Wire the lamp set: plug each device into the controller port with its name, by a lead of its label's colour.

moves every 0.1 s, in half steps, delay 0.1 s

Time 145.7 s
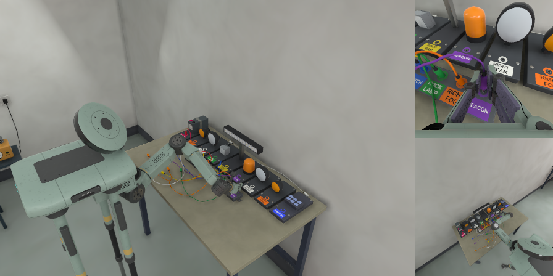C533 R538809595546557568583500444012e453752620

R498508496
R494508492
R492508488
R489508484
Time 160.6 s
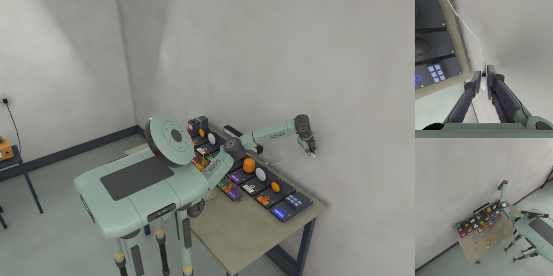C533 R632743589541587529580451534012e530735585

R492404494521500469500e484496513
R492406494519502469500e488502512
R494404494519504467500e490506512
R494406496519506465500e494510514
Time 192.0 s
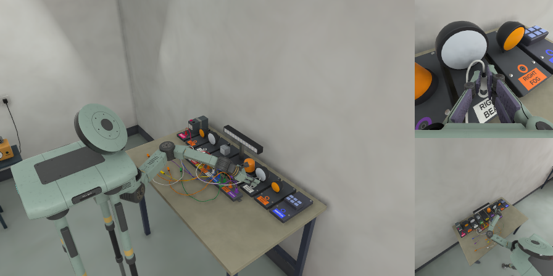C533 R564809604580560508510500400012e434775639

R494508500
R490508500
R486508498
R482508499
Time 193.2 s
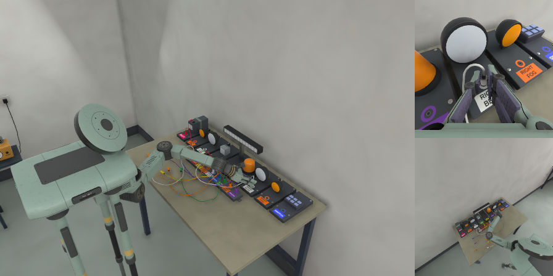C533 R559808604581559508510500400012e430776641

hold
hold
hold
hold
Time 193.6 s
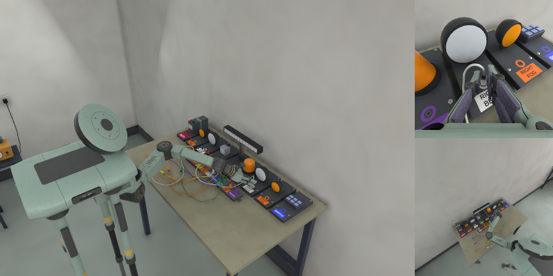C533 R559808604581559508510500400012e430776641

hold
hold
hold
R500516502
R500522502
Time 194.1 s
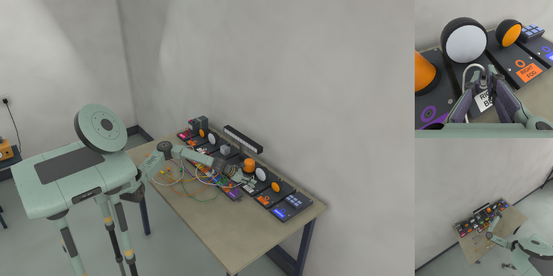C533 R559808604580559508510500400012e430776641

R502526502
R502528502
R500524502
hold
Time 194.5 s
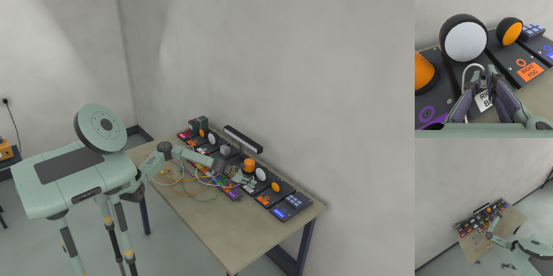C533 R559809604581559508510500400012e430777641

hold
hold
R502516502
R502508502
R502502502
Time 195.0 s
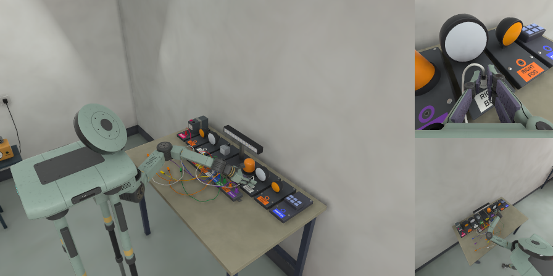C533 R559809604581558508510500400012e430777641

R500498502
R500496500
hold
hold
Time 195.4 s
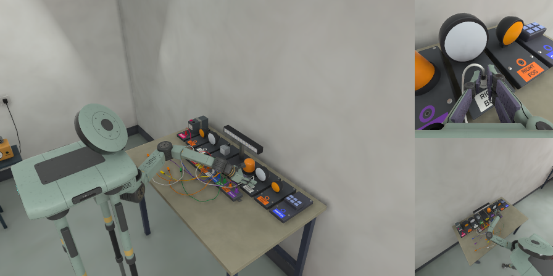C533 R560809604580560508510500400012e431776641

R500496500500500500512
hold
hold
hold
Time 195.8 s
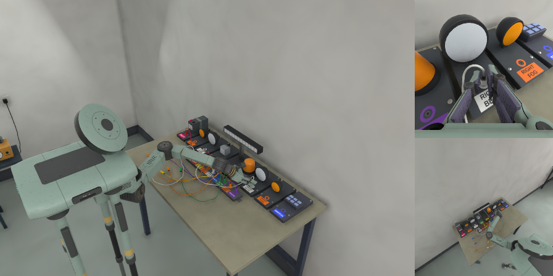C533 R560809604579560508510500400017e431776641

hold
hold
hold
hold
R486490498
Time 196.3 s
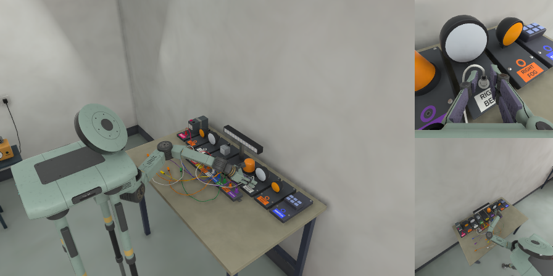C533 R560809604579560508510500400024e431776641

R472474499
R464452497500502500500
R462436495500506504500
R460420497500512510500
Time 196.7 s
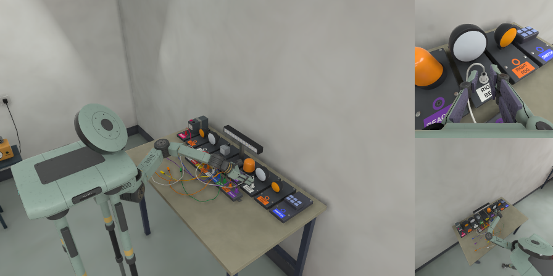C533 R553801603579560507509500400024e427773642

R456410502500520514500
R440418506499524516500
R422436515499526516500
R409458523501526518500
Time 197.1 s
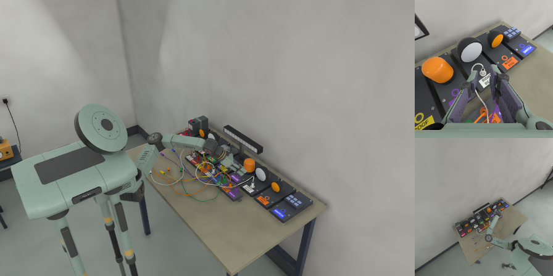C533 R541784604573568496494500400024e418762643

R403478527503526518500
R397492530503528518500
R395502532503528518500
R397506532505526518500
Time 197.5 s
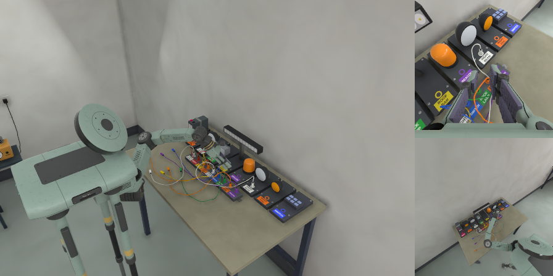C533 R523779609564576485477501403024e403762646

R395508532507526518500
R393510534507526518500
R395510534507528518500
R395510532509528518500
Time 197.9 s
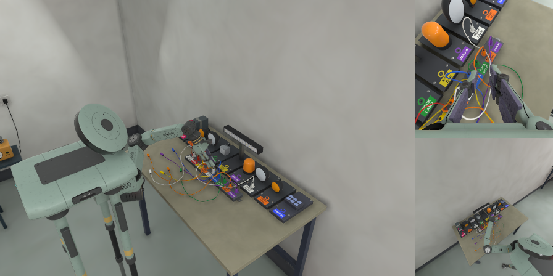C533 R497781617549584477457501410024e388766647

R395510532509526518500
R395508532509526518500
R393510532511526518500
R395510532511526516500
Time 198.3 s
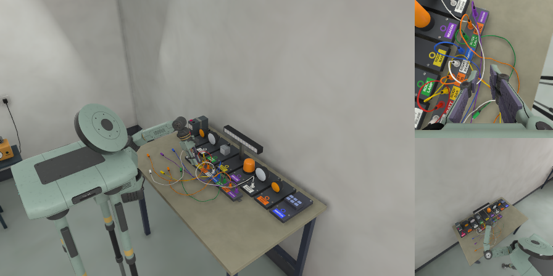C533 R474782624534591475440501420024e375769646

R393510532511528516500e427480474
R393510532513528516500e410444457
R395508530512526514500e412436447
R397508530512526512500e418450445
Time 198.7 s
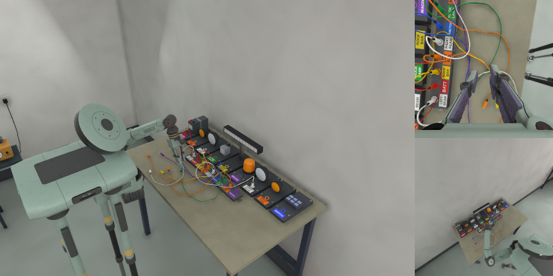C533 R451784630520596479425501434024e359764640

R395512532514526512500e422462443
R395518530514524512500e426468439
R399524528514524512500e430472434
R405534527514526510500e436486436
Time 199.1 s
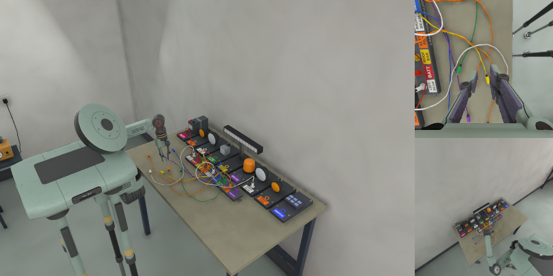C533 R431787636510598485415501447024e341755627

R411546525514524508500e440510444
R423556523514522508500e446506444
R433562518514520508500e454510450
R450558514510514506500e467524467
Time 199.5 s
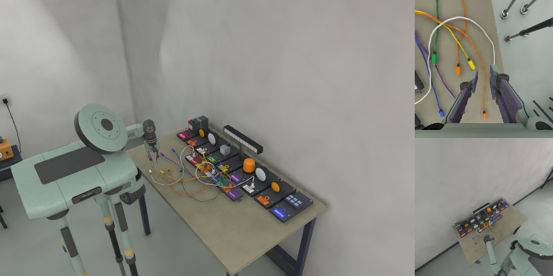C533 R410798642502600496406501466024e327755613

R466550509506510502500e475530479
R480534507
R488522504
R494510502
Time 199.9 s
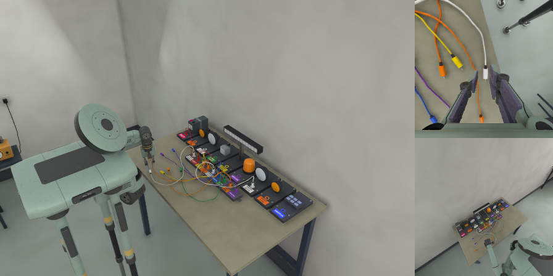C533 R403807644501600500404501472024e321761608

hold
R500500500
hold
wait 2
R500508498
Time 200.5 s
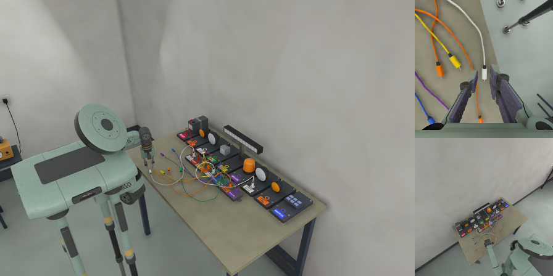C533 R403809644500600500404500471024e321761607

R500518498
R498530498
R498536498500500502500
R500532498
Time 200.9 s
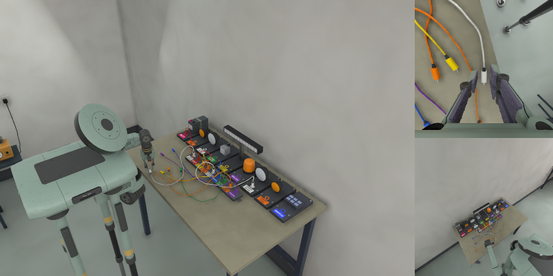C533 R402814644500600500404500471024e320763607

R500526500
R500518500
R500510500
R500504500
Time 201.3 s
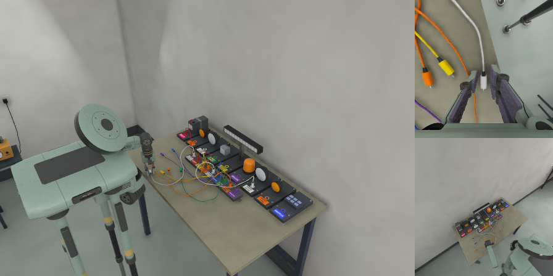C533 R402819644500600500404500471024e320766608

hold
hold
R500500500500500500476
hold
hold
